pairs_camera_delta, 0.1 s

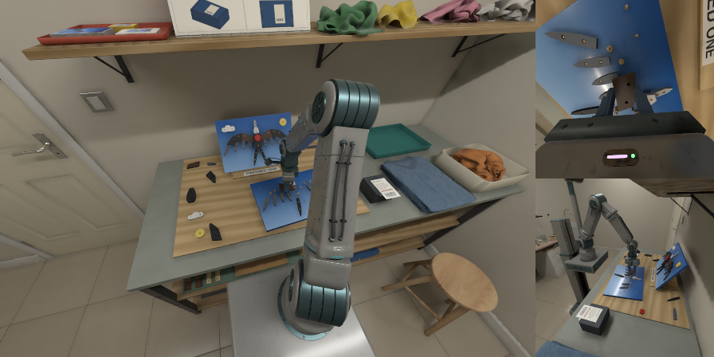R 87 35 847, 0 68 73, 3 -73 68, 34. Base. Head -14 47. Camera 1542, 0 -68 -73

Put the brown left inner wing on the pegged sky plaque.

position x=+0 y=+5 z=+4 rotation rx=-0.3 ry=-0.1 rz=+0.1 grip=-13 | base forward=+0 left=+0 turn_left=+0.0 | head pan=+0.1 tilt=+0.0
